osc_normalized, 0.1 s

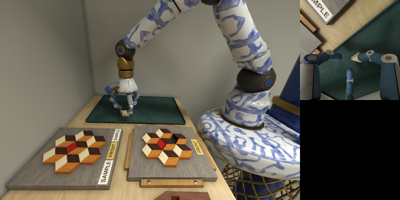R 533 -68 49, -1 0 -100, 38 -93 -1, 42, tips 0 -30 133, 25 14 133, -25 14 132. Base. Camera 462 467 338, -5 -91 -41, -100 3 5

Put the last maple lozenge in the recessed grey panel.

[0.047, -0.046, -0.021, -0.003, 0.004, 0.058, 0.41, 0.000, 0.000, 0.000, 0.000, 0.000, 0.000, 0.000, 0.000, 0.000, 0.000, 0.000, 0.000]
